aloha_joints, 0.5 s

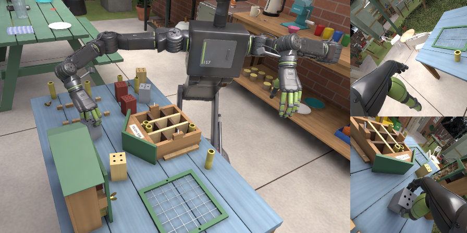R joints 65 84 -68 65 124 -74 -74, 420 -560 89, 1 0 -100, 66 75 1, 57, tips 15 13 125, 23 85 126, 6 84 125, -10 40 65, -21 39 59. L joints 107 45 -84 109 -105 87 -116, 501 161 267, 0 0 -100, -100 0 0, 96, tips 15 12 123, 21 -106 124, 4 -106 125, -13 -107 122, -28 -104 102. Torso joints 359. Base. Camera 1280 -285 771, -80 7 -60, 3 100 8
[1.875, 0.791, -1.462, 1.906, -1.840, 1.521, -2.032, 1.00, 0.015, 0.012, 0.123, 0.021, -0.106, 0.124, 0.004, -0.106, 0.125, -0.013, -0.107, 0.122, -0.028, -0.104, 0.102, 1.137, 1.467, -1.180, 1.142, 2.171, -1.290, -1.295, 0.59, 0.015, 0.013, 0.125, 0.023, 0.085, 0.126, 0.006, 0.084, 0.125, -0.010, 0.040, 0.065, -0.021, 0.039, 0.059, 0.359, 0.000, 0.000, 0.000]

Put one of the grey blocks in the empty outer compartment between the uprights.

[1.874, 0.792, -1.463, 1.908, -1.841, 1.520, -2.031, 1.00, 0.015, 0.012, 0.123, 0.021, -0.106, 0.124, 0.004, -0.106, 0.125, -0.013, -0.107, 0.122, -0.028, -0.104, 0.102, 1.201, 1.466, -1.286, 1.137, 2.202, -1.259, -1.320, 0.69, 0.015, 0.006, 0.124, 0.023, 0.086, 0.125, 0.006, 0.087, 0.125, -0.010, 0.040, 0.066, -0.021, 0.039, 0.060, 0.360, 0.000, 0.000, 0.000]
